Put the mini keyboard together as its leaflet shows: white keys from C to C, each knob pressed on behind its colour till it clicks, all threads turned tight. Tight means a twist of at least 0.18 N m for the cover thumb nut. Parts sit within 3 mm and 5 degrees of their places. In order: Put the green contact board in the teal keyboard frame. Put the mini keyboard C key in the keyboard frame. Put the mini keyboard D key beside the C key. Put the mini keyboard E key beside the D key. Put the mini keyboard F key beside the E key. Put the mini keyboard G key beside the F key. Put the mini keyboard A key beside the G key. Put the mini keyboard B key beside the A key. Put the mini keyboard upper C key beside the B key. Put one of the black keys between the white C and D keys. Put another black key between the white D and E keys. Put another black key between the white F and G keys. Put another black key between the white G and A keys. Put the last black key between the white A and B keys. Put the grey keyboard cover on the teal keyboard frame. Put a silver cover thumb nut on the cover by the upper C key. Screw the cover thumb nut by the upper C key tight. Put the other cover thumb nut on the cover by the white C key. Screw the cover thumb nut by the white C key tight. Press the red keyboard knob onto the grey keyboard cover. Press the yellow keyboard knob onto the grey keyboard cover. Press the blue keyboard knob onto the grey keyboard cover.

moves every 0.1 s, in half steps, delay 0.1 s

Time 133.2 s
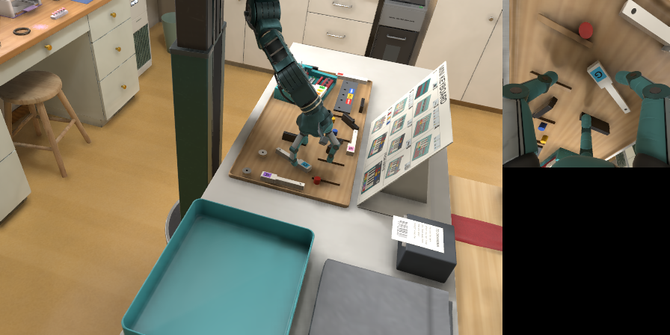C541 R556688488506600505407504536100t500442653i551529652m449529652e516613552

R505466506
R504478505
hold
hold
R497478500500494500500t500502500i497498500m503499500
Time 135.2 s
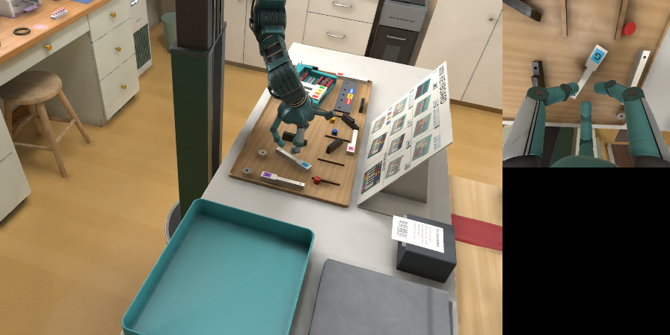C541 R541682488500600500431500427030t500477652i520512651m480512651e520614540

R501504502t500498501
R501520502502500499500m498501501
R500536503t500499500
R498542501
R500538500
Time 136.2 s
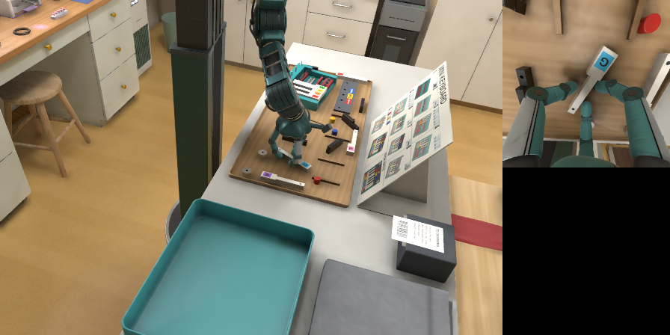C541 R541693489500600500431500427034t500475653i522513653m478513653e521614538

hold
Rt500506500i495497500m505497500
Rt500511500i490494500m510494500
Rt500505499i494496498m506497498
Rt500501500i498499500m502499500
Rt500501500i499500500m503498500
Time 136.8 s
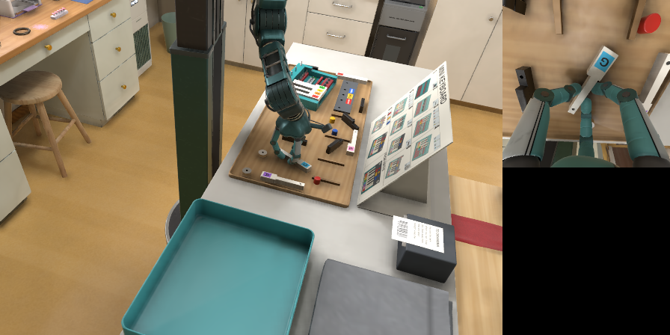C541 R541693489500600500431500427020t500481653i516509652m484509652e521614538

Rt500508498i492495497m508495497
Rt500514494i484491491m515491491
Rt500518491i480488488m519489488
Rt500516492i484491490m516491490
Rm513492492
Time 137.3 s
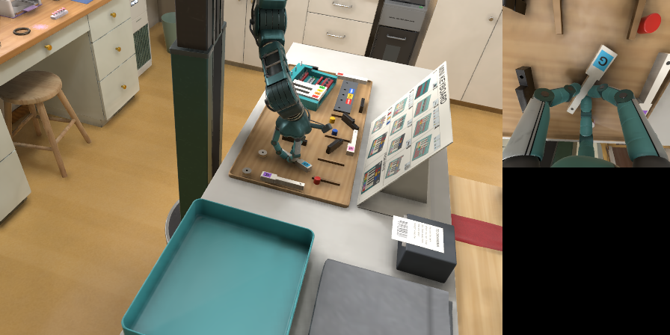C541 R541693489500600500431500427009t500482653i509505650m491505649e521614538

Ri488493492
Ri490494493m510494493
Rt500517492
R500486500t500516492m510494494
R500460500496500501500i490494494
R503434507489500499500
R508412519482500497500
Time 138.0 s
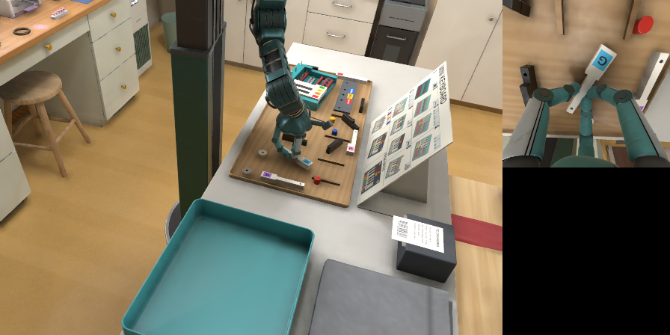C541 R541687489500600498431498428008t500481653i508505649m492505649e520614543

R522424546489496496500
R546462579507492499500
R567492592517490502500
R580502587516490500500
R588502583510490500500
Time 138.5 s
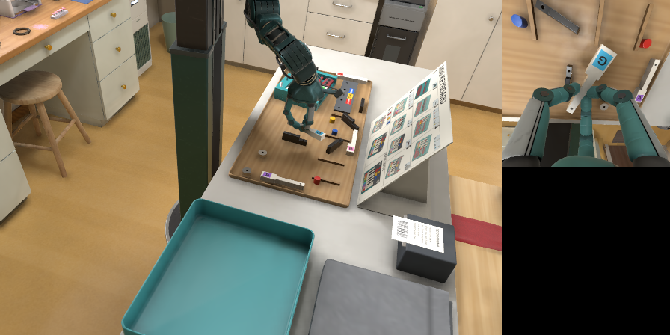C541 R550674504501600497435498424008t500481653i508505649m492505649e515613554

R591500584506490498500
R586500590505492496500
R576500598503494497500
R563500606503494497500
R549500612505492496500
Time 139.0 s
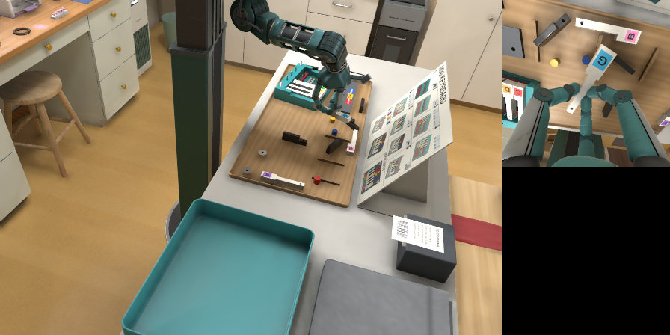C541 R575674531500600501442501419008t500481653i508505649m492505649e505612545

R532500619503492495500
R511500622505490496500
R500500624505488496500
R496500622505488496500
R505500617504488499500
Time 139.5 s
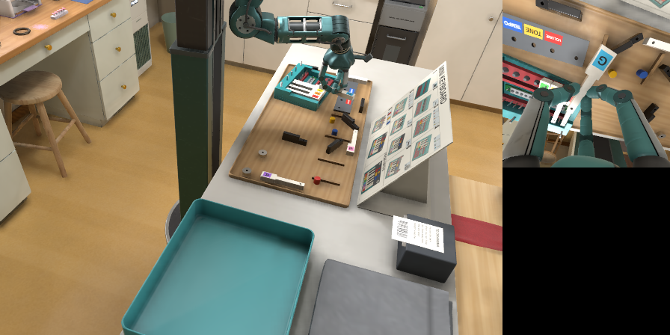C541 R579674564502600503450504414008t500481653i508505649m492505649e505613535

R522500603504490499500
R532500584504492499500
R529500564
R517500540502498499500
R505500516502498499500
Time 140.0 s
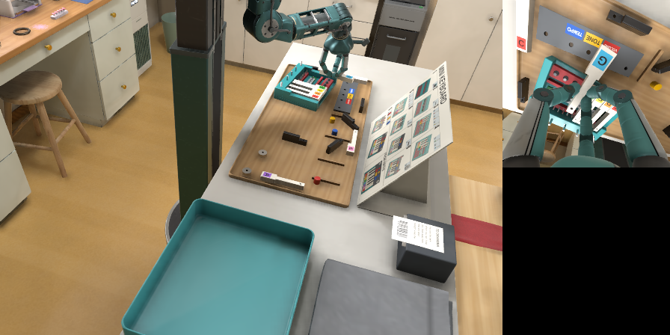C541 R585674587502600505456505410008t500481653i508505649m492505649e518614537

hold
hold
hold
hold
B499500500
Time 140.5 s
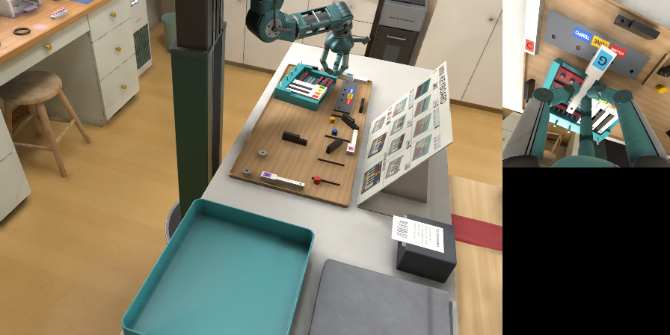C541 R585674588502600506457506410008t500481653i508505649m492505649e518614537

B490500500
B475500500
B462500500
B458500500
B463500500
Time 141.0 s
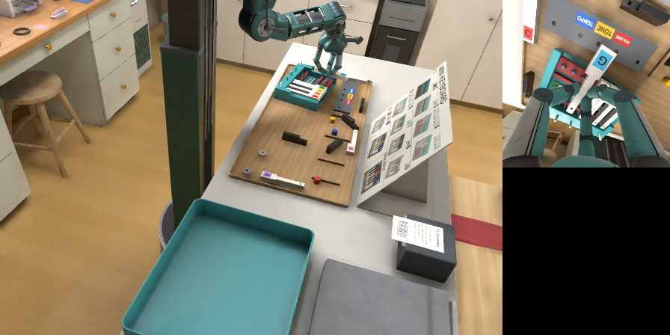C541 R574675590502600506457506410008t500481653i508505649m492505649e504614540

B477500500
hold
hold
hold
hold
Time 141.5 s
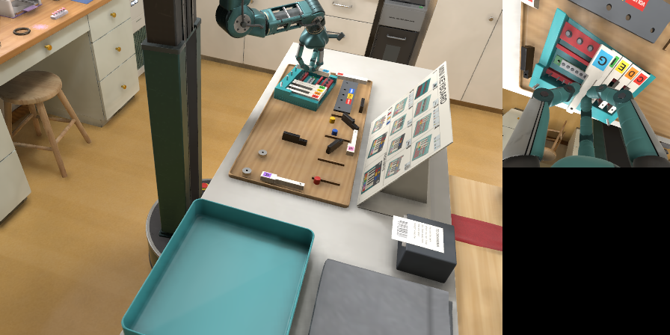C541 R565674591503600506457506410008t500481653i508505649m492505649e498614541

hold
hold
hold
hold
hold
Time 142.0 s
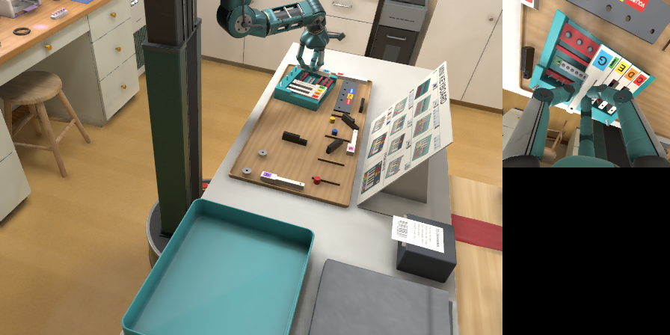C541 R565674591503600506457506410008t500481653i508505649m492505649e498614541

hold
R497514500
R497528497
R501532494
R503532495
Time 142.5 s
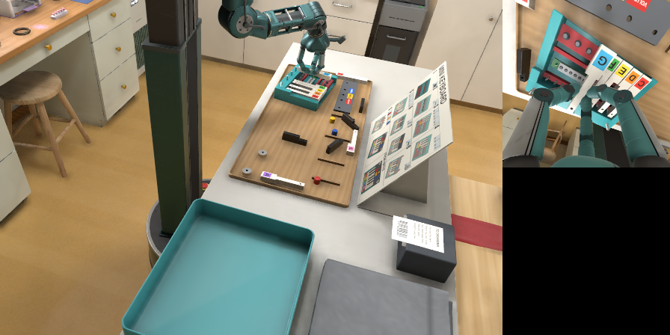C541 R565678591502600506456506410008t500481653i508505649m492505649e499614541

R503526497
R500516500
R498510501
R497508500
R500506500
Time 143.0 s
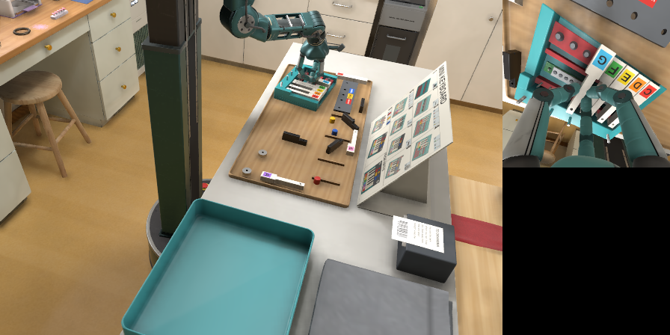C541 R566684590502600506457506410008t500481653i508504649m492504649e499614541

Ri491495494m509495494
hold
hold
R502490499
R502482499
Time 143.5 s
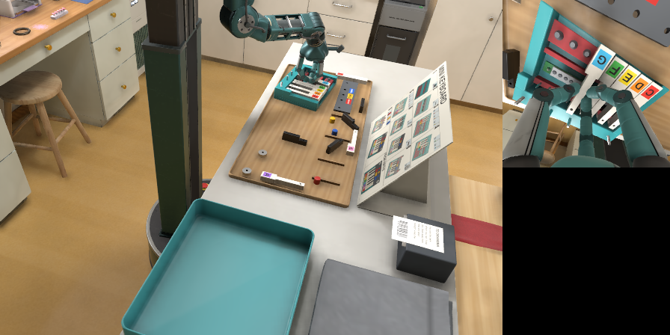C541 R565684590502600506457506410008t500481653i508504649m492505649e499614541

R499480498
R500480500
R500488500
hold
hold
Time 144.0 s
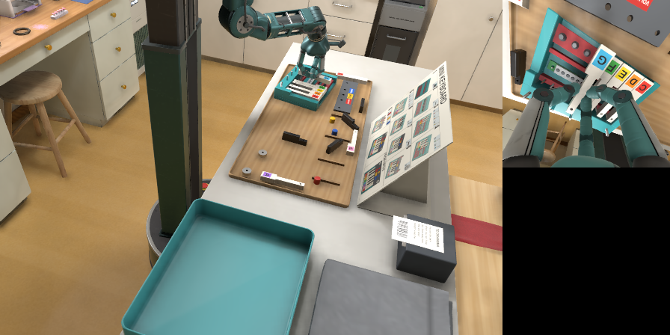C541 R566680590503600506457506410008t500481653i508504649m492504649e499614541

R496508501498500494500
R491514502495500491500
R493516501498500494500
R498514501
R500512500
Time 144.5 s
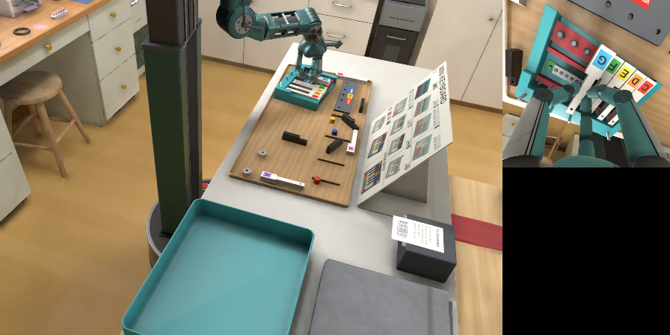C541 R565683590507600504457507410008t500481653i508504649m492504649e497614540

R502508499
R500504500
hold
hold
hold
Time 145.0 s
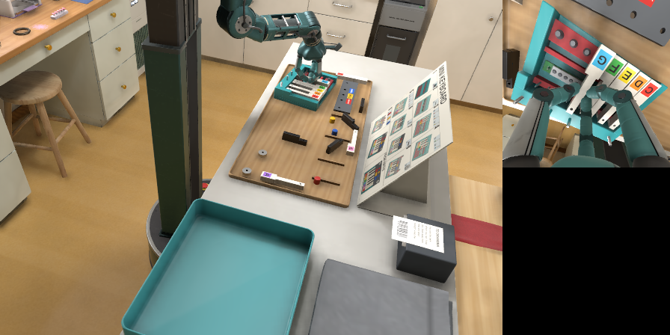C541 R565684590507600504457507410008t500481653i508504649m492504649e497614540

R500500500t500508496i495497497m505497497
Rt500500499i499500500m501500500
Rt500499500i501501500m499501500
Rt500499500i502501500m498501500
Rt500499500i502501500m498501500
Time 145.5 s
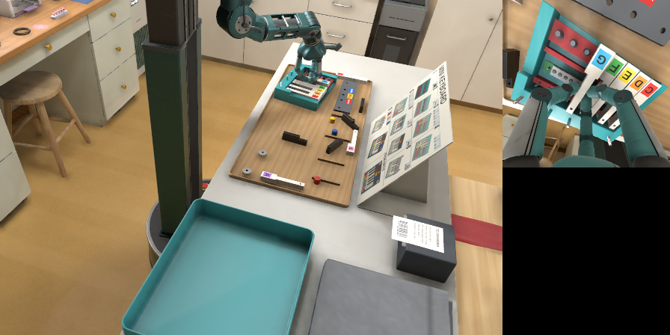C541 R565684590507600504457507410011t500478654i509505649m491505649e497614540

Rt500498499i503502500m497502500
Rt500497499i507504501m493504501
Rt500498499i508505502m492505502
Rt500501500m493504503
Ri505503502
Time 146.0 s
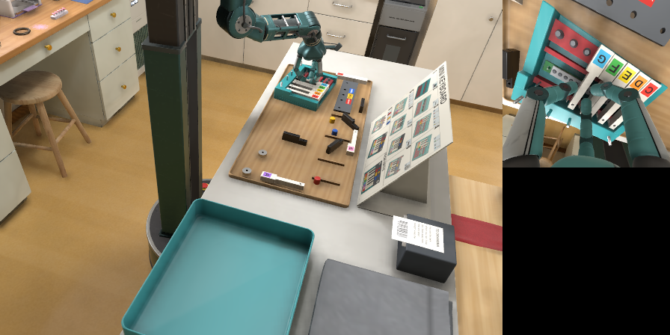C541 R565684591507600504457507410025t500476653i517510651m484509650e497614540

Rm495503502
Rm495503502
Rm494503503
hold
Ri502501501m493504503
R496490495499498498500t500498500i503502501m491505503
R496466488500492497500i503502500m490506502
R491458464500474497500
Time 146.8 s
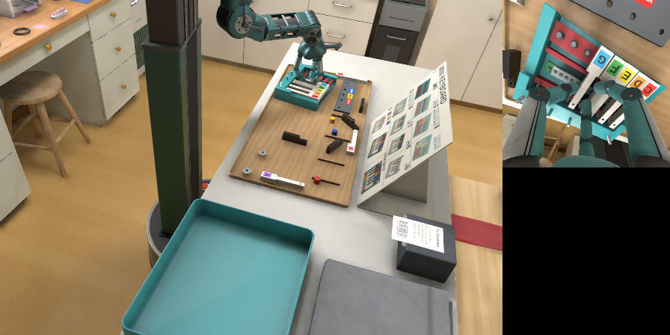C541 R565682590507600504458507409033t500476653i521512653m478513653e496614539

R485468427499448498500m500500499
R481482400495428497500m503498499
R479492388492416491500m504498499
R477498382489412486500
R475500384482412481500
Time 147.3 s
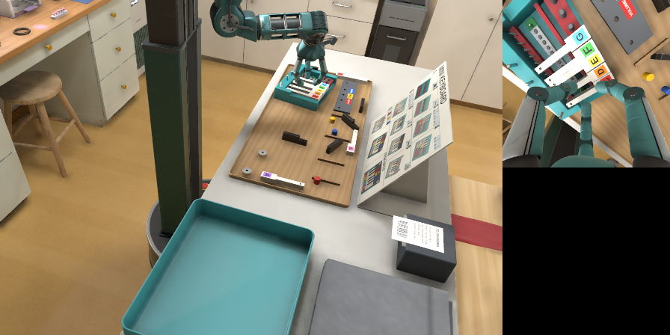C541 R560676566511599506516504401035t500475653i522513652m477513653e491613542

R475498386474414477500
R479496391465420472500
R483494390459424471500
R488494386454424481500
R487496382451424493500
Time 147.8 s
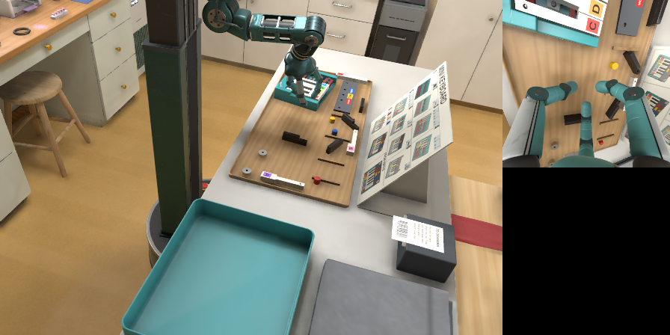C541 R555674536534594496577470444035t500475653i522513652m478513653e485613547

R473500383454422509500
R465504387460422527500
R469506389473424540500
R476506388482422545500
R479504385491420543500
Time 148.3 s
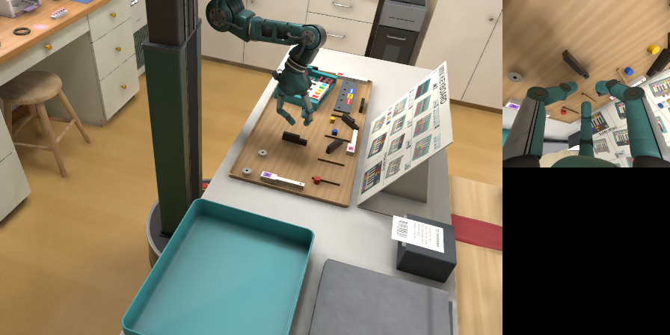C541 R547675505524597491595479521035t500475653i522513652m478513653e495614545

R480502383496416537500
R477500377499412527500
R477502380498412517500
R476506388498418510500
R480514408497434505500
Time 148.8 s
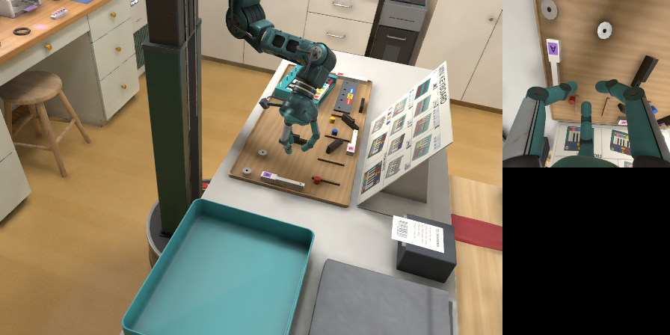C541 R541676474502600500553499585035t500475653i522513652m478513653e505614537

R489528445497460503500
R497532474497482503500
R500518490
R502504496497498500500
hold
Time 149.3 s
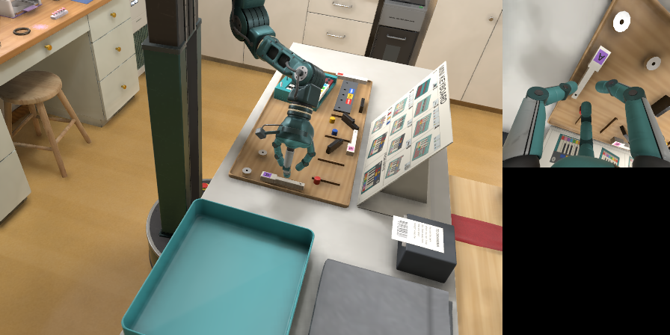C541 R539682463500600500529500596035t500475653i522513652m478513653e507613534

hold
R501518504
R502536509
R503540507500502500500
R501536502
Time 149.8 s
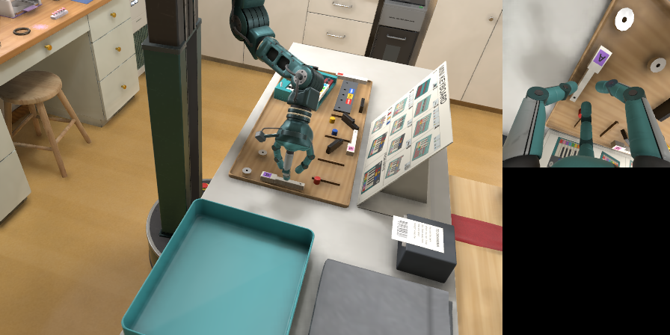C541 R539686464500600500529500596035t500475653i522513652m478513653e507613534

R500528500
R498518501
R500508500
hold
R500500500
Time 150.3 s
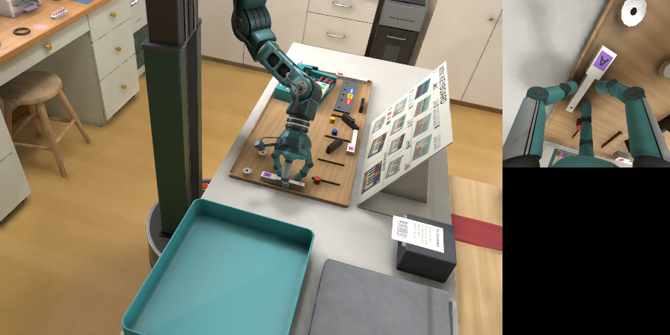C541 R539692464500600500530500595035t500475653i522513652m478513653e508613532

hold
Rt500504500i498499500m503498500
Rt500506500i493496500m507496500
Rt500506500i490494500m509495500
Rt500506500i496498500m505497500
Rt500505500i496497500m504497500
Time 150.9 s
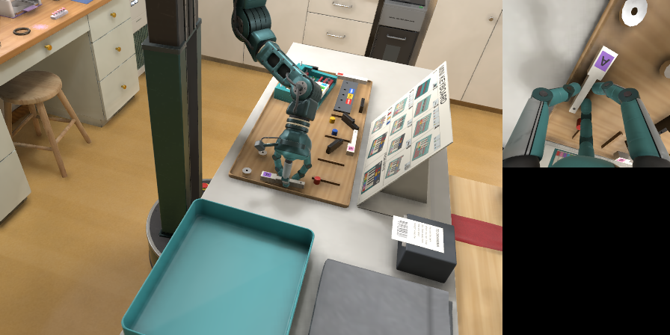C541 R539692464500600500530500595020t500481653i515509653m484509653e508613532

Rt500506497i494497497m507496496
Rt500511494i486492492m514492491
Rt500514492i484491490m517490489
Ri486492491
Rt500518491
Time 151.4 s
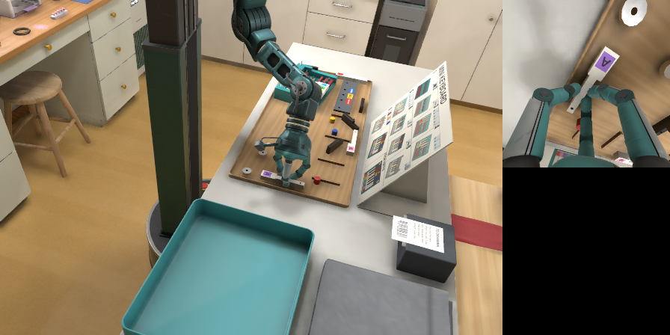C541 R539692464500600500530500595009t500481653i508505649m492505649e508613532

Rt500517491
Ri490494494m510493494
Rt500518491i491493494m510493494
R500496500i491493494m510493494
R500480500i491493494m509493494
R500460500i491493494m509492494
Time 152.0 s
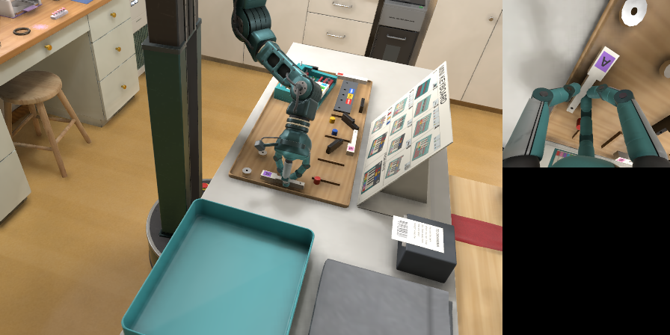C541 R539692464500600500530500595009t500481653i508505649m492505649e508613532

R499438498i492492494m509492494
R496424495i492492494m509492494
R484438477500506500500i492492494m509492494
R473464460502514499500i492492494m508491493
R473482457502514499500i493491494m508491493
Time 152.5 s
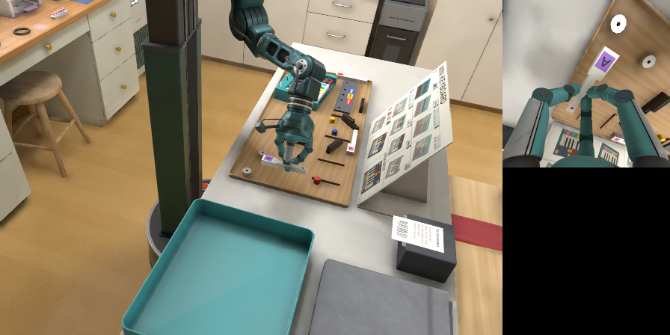C541 R537677462500600499532501595009t500481653i508505649m492505649e506614534

R480494465501510502500t500518490i493491494m508491493
R488500482500506503500i493491495m508491494
Ri493491494m507490494
Ri494490495m507490494
Ri494490495m507490494
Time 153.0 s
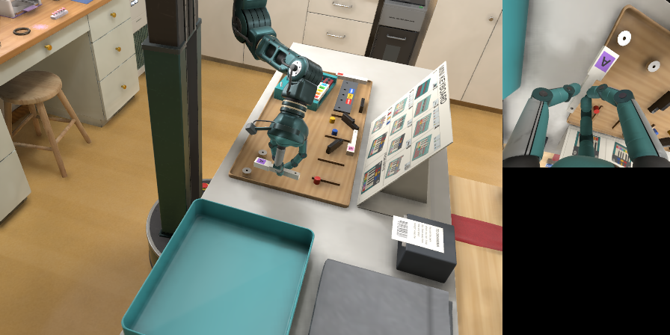C541 R533674455500600500539500592009t500481652i508505649m492505649e508613529

Rt500519491i494490495m507490494 B499500501
Ri494490494m507490494 B494500507
Ri494490494m506490494 B485500520
Rt500519490i495490495m506490494 B475499534
Ri495490495m506489494 B466499547
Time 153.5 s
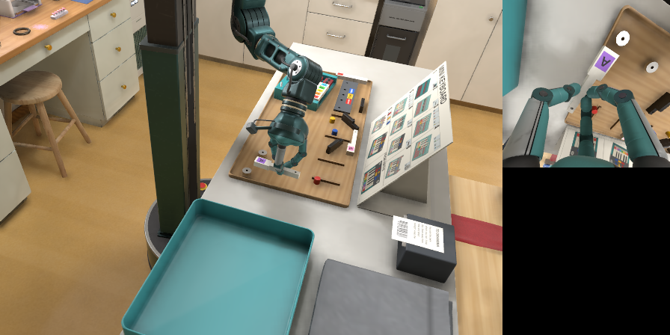C541 R533675458499600500536500593009t500481652i508505649m492505649e503613532

R494496502i495490495m506489495 B458498556
Ri495490495m505489495 B451497565
R500500500i496490495m505489495 B447497570
Ri496490496m505489495 B446496571
Ri496490496m505489495 B446496572
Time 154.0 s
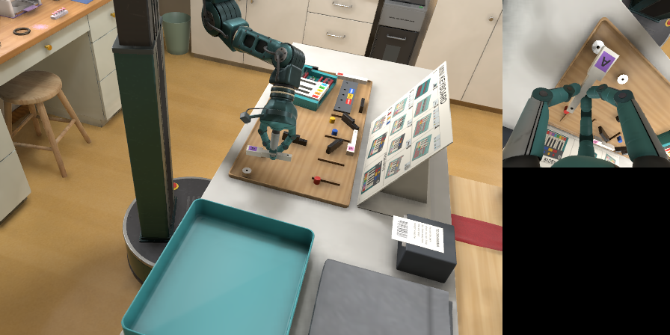C541 R527674472500600500516500599009t500481652i508505649m492505649e484613538

Ri496490496m505489495 B448497568
Ri496489496m504489495 B453497561
Ri497489496m504489495 B460498554
Ri497489496m504489495 B468498543
R504502499t500520490i497489496m504489496 B477499530
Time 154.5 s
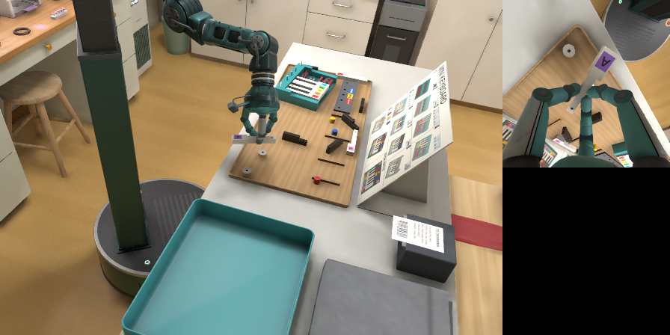C541 R515674488500600500489500599009t500481652i508505649m492505649e456613540

R504502499i497489496m504489496 B487499516
R503500497500500500500i498489496m503489496 B498499506
Ri498489496m503488495 B508499509
R504502502i498489496m503488495 B519500519
R504502505t500520489i498489496m503488495 B530500532
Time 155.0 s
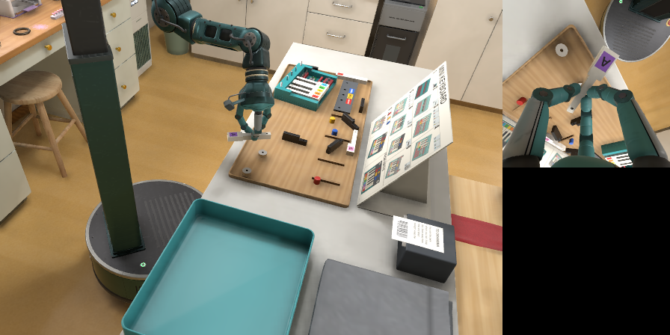C541 R515674491501600500484500599009t500481652i508505649m492505649e454613540

Ri498489496m503488495 B539501542
Ri498489496m503488495 B547502552
Ri498489496m503488495 B553503558
R503500503i498489496m503488495 B559503563
Ri498489496m503488496 B564504566
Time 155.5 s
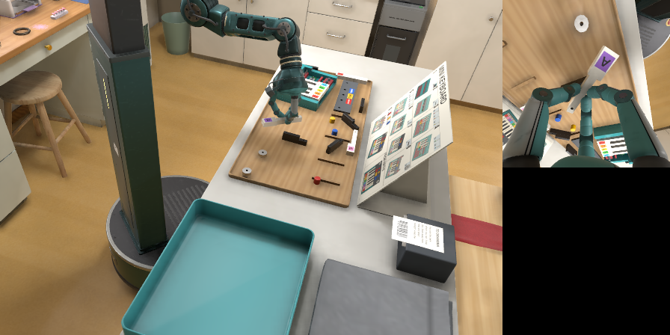C541 R545674520500600500466500594009t500482652i509505649m492505649e479613561

Ri498489496m503488496 B566504569
R501500504i498489496m503488496 B567505570
Ri498489496m503488495 B566505569
Ri498489496m503488495 B563504564
Ri498489496m503488496 B559504559
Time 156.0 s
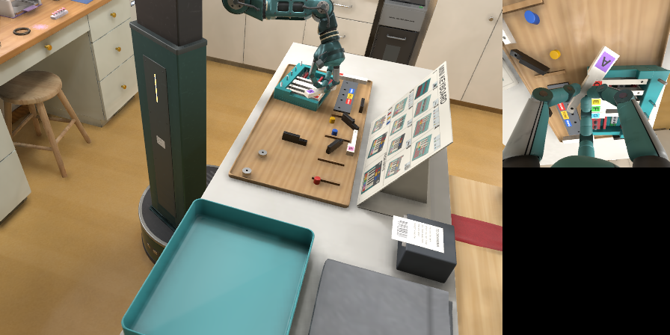C541 R578675571500600500443500582009t500482652i509505649m492505649e503613592

Ri498489496m503488496 B554503555
Ri498489496m503488496 B547503546
Ri498489497m503488496 B538502537
Ri498489497m503488496 B528502528
R498498494i498489497m503488496 B518501518
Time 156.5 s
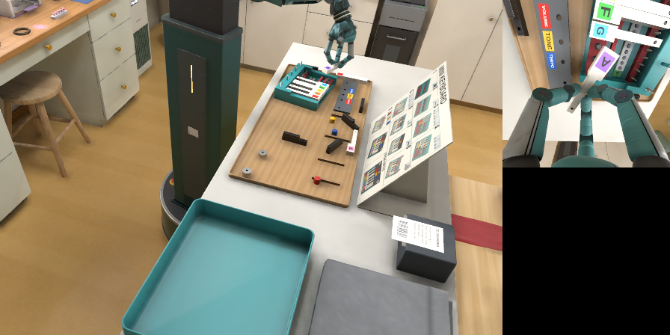C541 R591675609500600500430500571009t500482652i509505649m492505649e513613613

Ri498489496m503488496 B509501507
Ri498489496m503488496 B502501496
R498498494i498489496m503488496 B499501487
Ri498489496m503488496 B499501477
Ri498489496m503488496 B500501467
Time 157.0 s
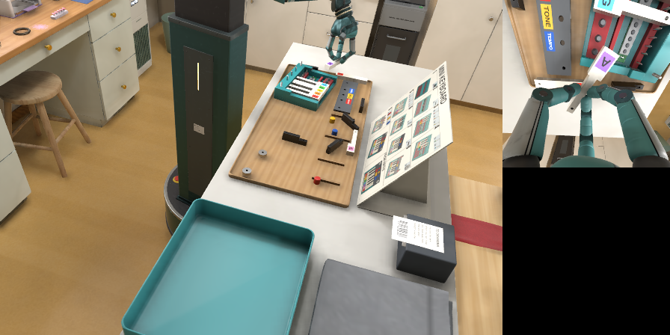C541 R593674614500600500429500570009t500482652i509505649m492505649e515613618

Ri498489496m503488496 B500501457
Ri498489496m503488496 B500501448
R500500497i498489496m503488496 B500501441
Ri498489496m503488496 B500501434
Ri498489496m503488495 B500501429
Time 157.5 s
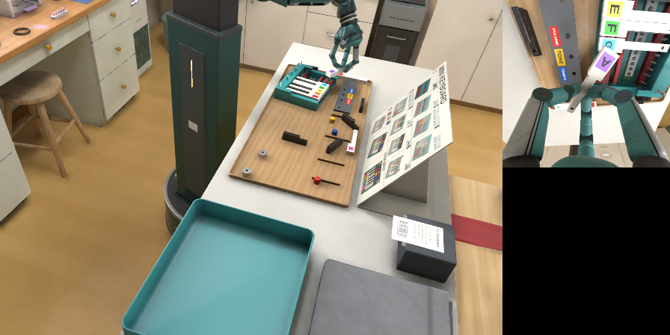C541 R594674593500600500444500583009t500482652i509505649m492505649e519613611

Ri498489496m503488495 B501501425
Ri498489496m503488496 B501501423
Ri498489496m503488496 B500501421
Ri498489496m503488496 B500501422
R499500498i498489496m503488496 B501501424
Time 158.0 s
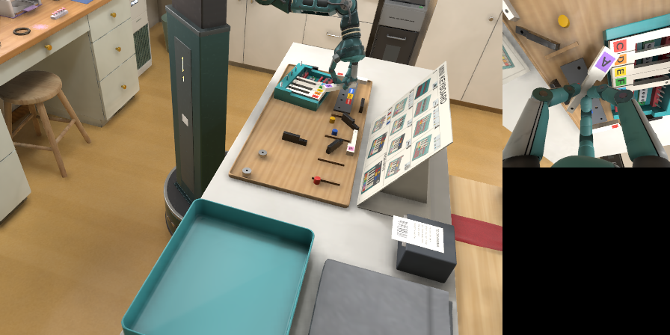C541 R589674566500600500467500595009t500482652i509505649m492505649e521613604

Ri498489496m503488496 B501501428
Ri498489496m503488496 B500501432
Ri498489497m503488496 B500501439
Ri498489497m503488496 B501501447
Ri498489496m503488495 B501501455
